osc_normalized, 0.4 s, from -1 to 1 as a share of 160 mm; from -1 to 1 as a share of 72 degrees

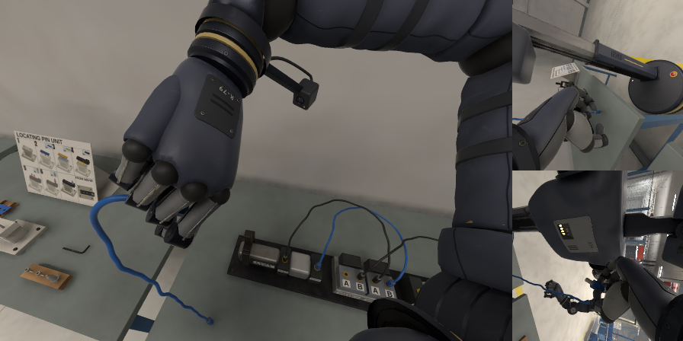R 251 41 585, 3 69 -72, -100 4 -1, 2, tips 18 34 106, 18 58 108, 6 45 63, -10 43 56, -22 42 51. L 210 316 159, 30 -36 -88, 73 68 -2, 16, tips 17 -25 106, 17 -69 108, 6 -44 74, -10 -40 66, -21 -39 60. Base. Camera 128 -22 745, 68 -19 -71, -27 -96 0

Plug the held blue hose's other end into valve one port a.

[0.000, 0.000, 0.000, 0.000, 0.000, 0.000, 1.00, 0.000, 0.000, 0.000, 0.000, 0.000, 0.000, 0.000, 0.000, 0.000, 0.000, 0.000, 0.000, 0.000, 0.000, 0.000, 0.000, 0.000, 0.000, 0.000, 0.000, 0.000, 0.67, 0.000, 0.000, 0.000, 0.000, 0.000, 0.000, 0.000, 0.000, 0.000, 0.000, 0.000, 0.000, 0.000, 0.000, 0.000, -0.049, 0.001, -0.036]
